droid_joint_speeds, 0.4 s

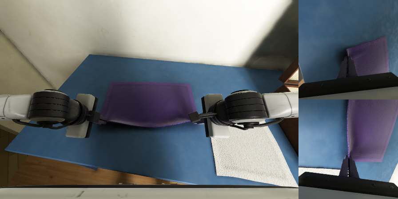R joints 97 56 -114 140 -124 75 1, 380 -202 38, 37 0 -93, 93 -1 37, 3. L joints 89 60 -105 140 -125 75 170, 380 201 37, 37 -4 -93, 92 -10 37, 3. Torso joints 317. Base. Head 0 52. Camera 145 0 480, 62 0 -78, 0 -100 0

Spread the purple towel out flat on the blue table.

[-0.04, 0.01, -0.02, 0.03, -0.02, 0.00, 0.02, 1.00, -0.05, 0.00, -0.02, 0.02, -0.01, 0.02, 0.03, 1.00, 0.000, 0.000, 0.000, 0.000, 0.00, 0.00]
